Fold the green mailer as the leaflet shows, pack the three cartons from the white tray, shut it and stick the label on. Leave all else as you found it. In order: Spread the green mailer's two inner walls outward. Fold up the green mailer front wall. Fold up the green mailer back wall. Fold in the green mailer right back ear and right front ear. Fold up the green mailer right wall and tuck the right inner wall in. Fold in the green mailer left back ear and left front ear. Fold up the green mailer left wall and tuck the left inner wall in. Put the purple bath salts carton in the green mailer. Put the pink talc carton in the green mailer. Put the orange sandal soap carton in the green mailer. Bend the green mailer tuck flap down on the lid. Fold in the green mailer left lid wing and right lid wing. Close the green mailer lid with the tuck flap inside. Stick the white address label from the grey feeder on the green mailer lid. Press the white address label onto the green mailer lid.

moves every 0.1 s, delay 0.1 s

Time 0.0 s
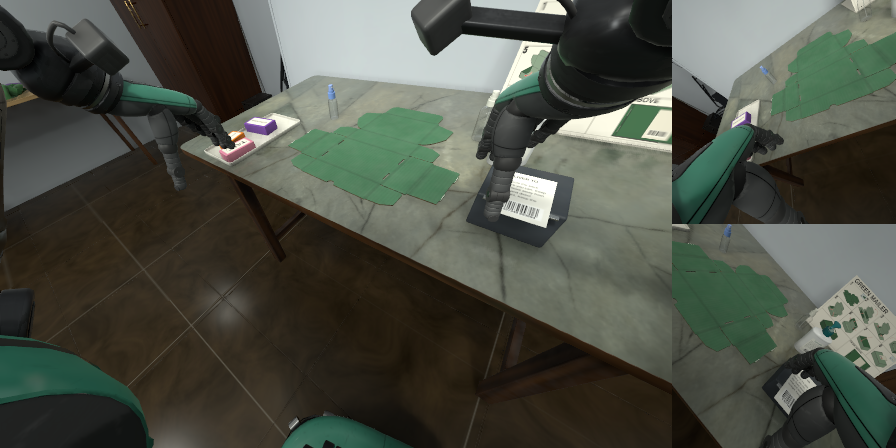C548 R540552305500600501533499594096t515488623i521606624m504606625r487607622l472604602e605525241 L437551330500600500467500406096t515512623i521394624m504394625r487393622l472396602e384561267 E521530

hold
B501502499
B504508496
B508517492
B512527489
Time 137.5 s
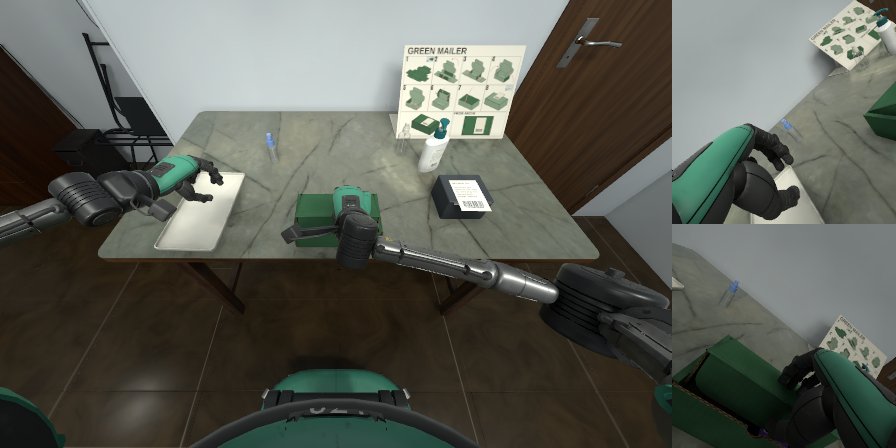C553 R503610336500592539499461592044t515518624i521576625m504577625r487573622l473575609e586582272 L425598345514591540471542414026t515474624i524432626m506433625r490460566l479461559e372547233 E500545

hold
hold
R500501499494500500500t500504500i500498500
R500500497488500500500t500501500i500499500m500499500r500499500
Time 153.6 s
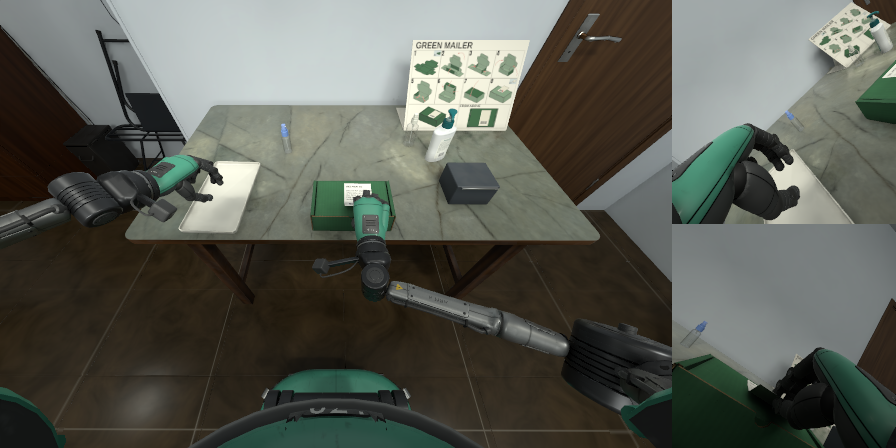C553 R514612345501558581501419558000t516542624i523552626m504552625r488549621l472549609e590591256 L425598345514591540471542414026t515474624i524432626m506433625r490460566l479461559e372547233 E500545

R500498505488500500500t500504499i500497499m500499500r500499500
R500495508477501500500t500499500i501500500m499500500r500501500
R500493511470500500500t500499500i501501500m500501500l500502500e499489519
R500495512467500501500t500498500i500502500m500502500r500501500l500503500e496486525
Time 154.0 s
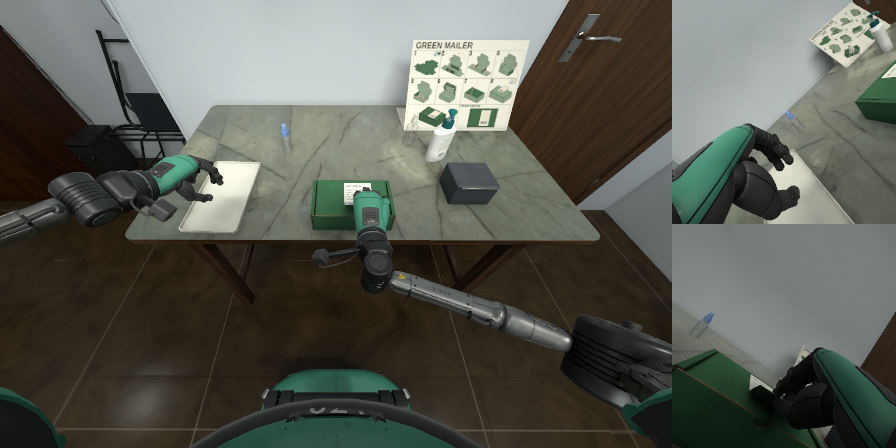C553 R514611346501571571501429571000t516540624i523552626m504553625r488550622l472549609e590590258 L425598345514591540471543414026t515474624i524432626m506433625r490460566l479461559e372547233 E500545

R500497512466500501500t500498500i500503500m500503500r500502500l500504500e491486528
R500500511466500501500t500494500i500507500m500506500r500508501l500507500e485487529
R500503511466500500500t500486500i500511500m500511500r500514500l499516500e481487529
R500506511466500500500t499482500i499511500m500511500r500514499l500515500e477486528
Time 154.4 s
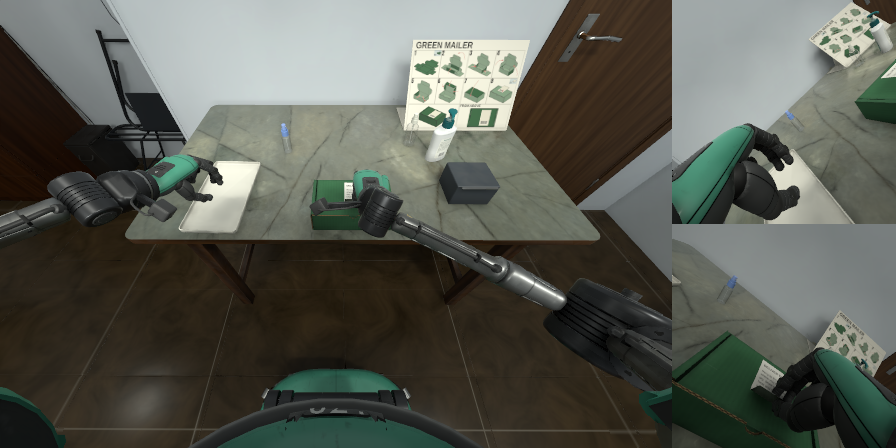C553 R514610350501595531502469595001t516539624i523556626m503556625r488554622l472553609e587585269 L425598345514591540471543414026t515474624i524432626m506433625r490460566l479461559e372547233 E500545

R500509509466500501500t499484499r500508499l500509500
R500508506470500501500t499490499i499504500r500504500l501505500
R500505502481500501500
Rt499497500i499502500r500501500l500502500
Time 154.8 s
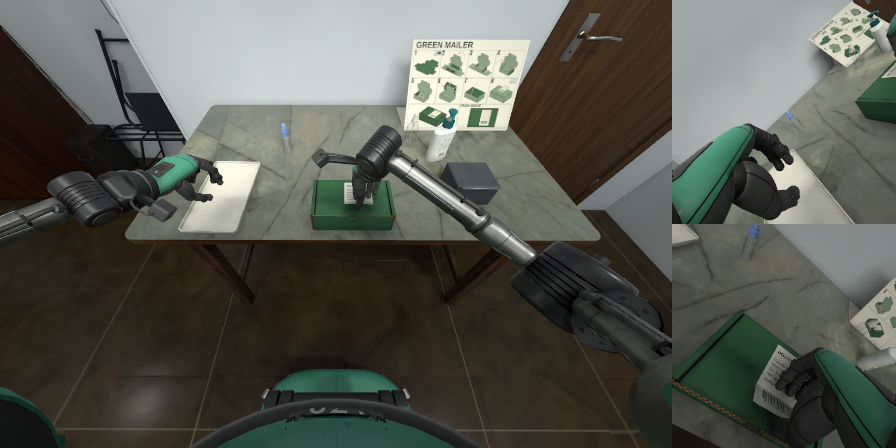C553 R514613351500599484502516599030t515521623i522566625m503567625r488567622l472568609e576579279 L425598345514591540471542414026t515474624i524432626m506433625r490460566l479461559e372547232 E500545

Rt500504501i499499500m501499500r500496500l500496500
R500503498t501512499i499495499m501498499r500493500l500494500
R500503498t501516498i500494499m500497499r500495500
R500502497501500500500t501510499i500501500m500502500r500502500l499502500
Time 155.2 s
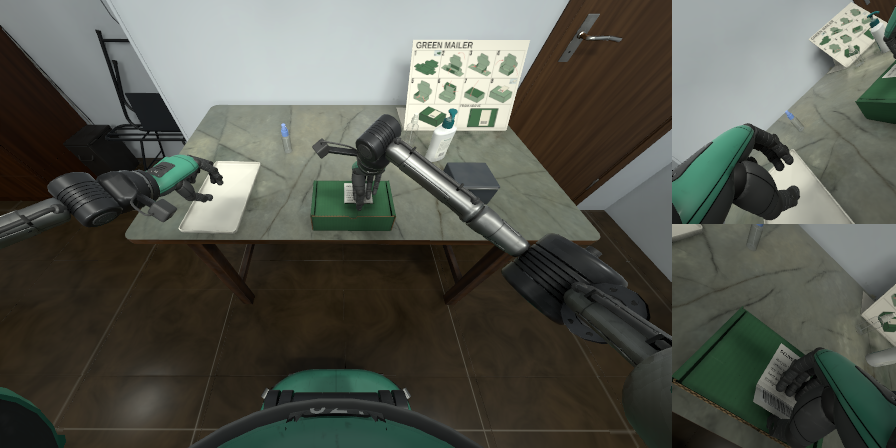C553 R513613351499597477501523597028t515521624i521563625m504566625r488564622l473566609e575578281 L425598345514591540471542414026t515474624i524432626m506433625r490460566l479461559e372547233 E500545

R500500496502500500500t500493501i500512501m500510501r500510500l499512501
R500501494504500499500t500484502i500517501m500515501r500516500l500514501
R499501493505500499500t500481502i500518501m500512501r500511500l500513499
R499501492505500500500t499483501i501518501m500512501r500509500l501508499
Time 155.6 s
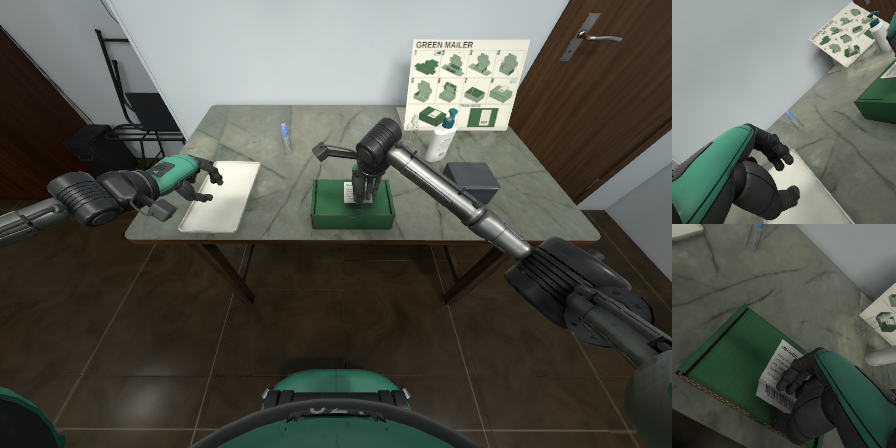C553 R513613350500598480501520598027t516527624i521567624m504571624r487572622l472575610e576579279 L425598345514591540471542414026t515474624i524432626m506433625r490460566l479461559e372547232 E500545

R500502494504500500500t500495500i501515501m500509501
R501503497502500500500i501512500m500507500
R501502499501500500500
R501497500503500500500t500501500
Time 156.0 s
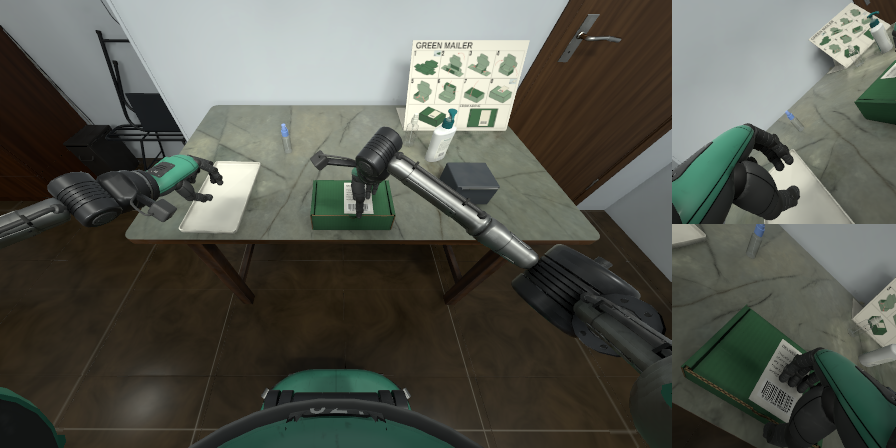C553 R513613348500599486501514599054t515512625i521580625m504583625r487580622l473583609e578581278 L425598345514590540471543414026t515474624i524432626m506433625r490460566l479461559e372547233 E500545

R500491504506501500500m500500501
R500492524509501500500i500498500m500497500
R501498542510500500500i499494500m500495500
R501505534507500499500i499493501
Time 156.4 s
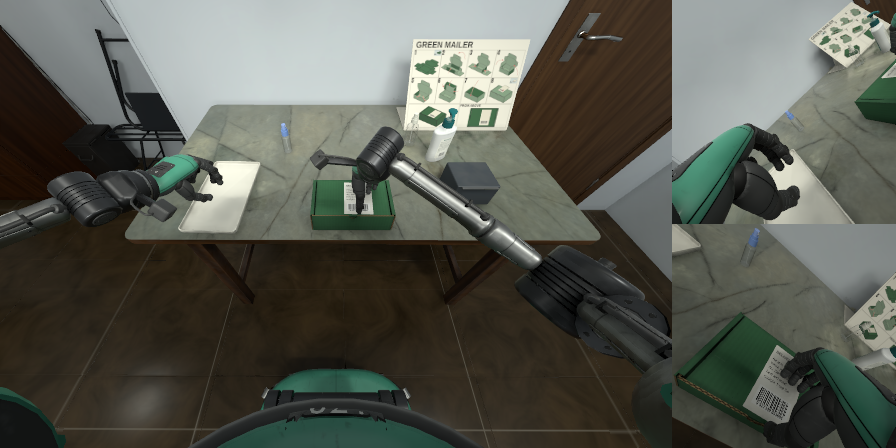C553 R513611351500600494502506600057t515513625i522587625m504584625r487581622l473583609e578580278 L425598345514591540471542414026t515474624i524432626m506433625r490460566l479461559e372547233 E500545

R500510514503500500500i500496500
R500510502i500498500
R500509499
hold
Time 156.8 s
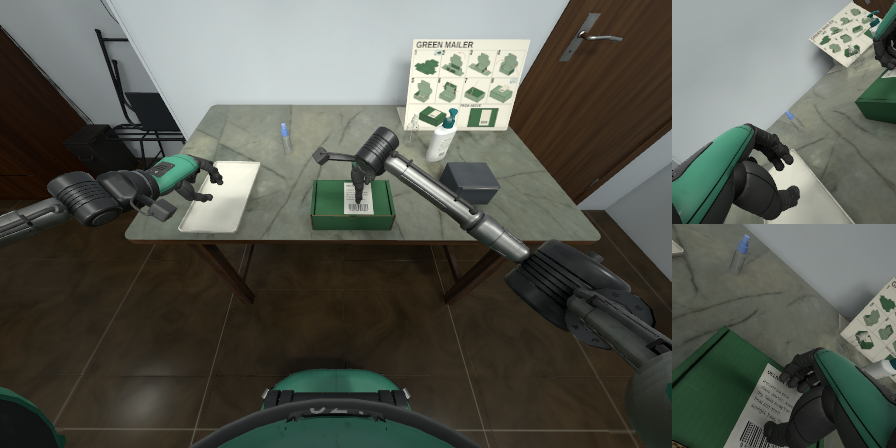C553 R514613360500600500501500600052t515513625i521581625m504580625r487581622l473583609e576580279 L425598345514591540471542414026t515474624i524432626m506433625r490460566l479461559e372547232 E500545

hold
R501500499
R501494497e503495503
R500491489
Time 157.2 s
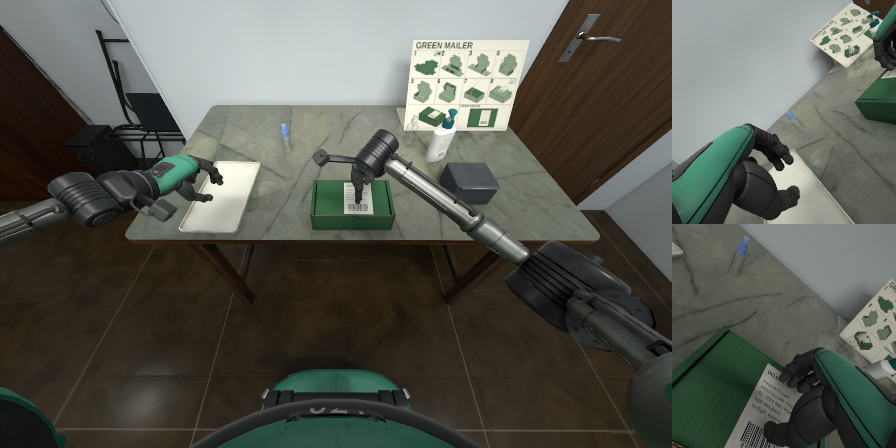C553 R513614361500600501501499600052t515513625i521581625m504580625r487581622l473583609e576580279 L425598345514591540471542414026t515474624i524432626m506433625r490460566l479461559e372547233 E500545

R500493481
R500501484
R500507493
R500510500
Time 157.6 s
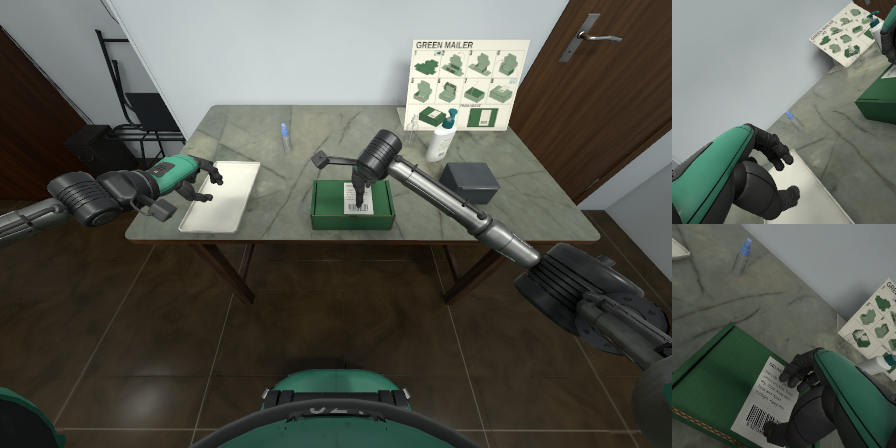C553 R514612355500600500502500600052t515513625i521581625m504580625r487581622l473583609e579580278 L425598345514591540471542414026t515474624i524432626m506433625r490460566l479461559e372547233 E500545

R500509501
R500506500
R500504499
R500499500
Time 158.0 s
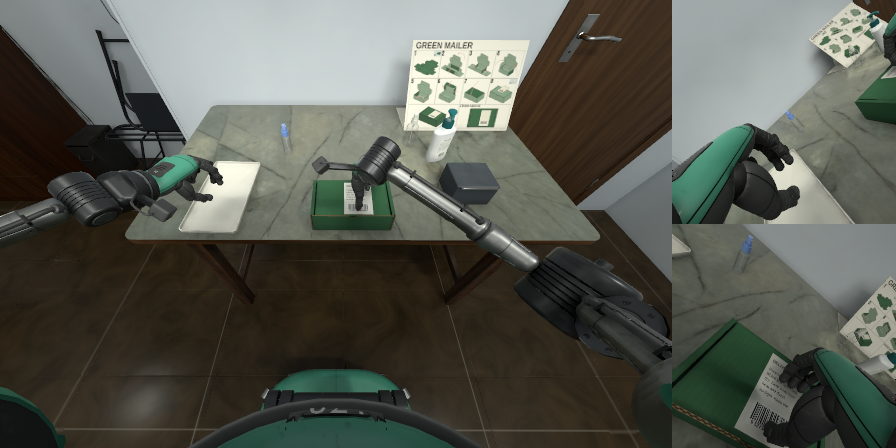C553 R513614355500600501502499600051t515513625i521580625m504580625r487581622l473583609e579581277 L425598345514590540471543414026t515474624i524432626m506433625r490460566l479461559e372547233 E500545

R500491500
R500477500
R503467500501499500500
R516468503505497500500
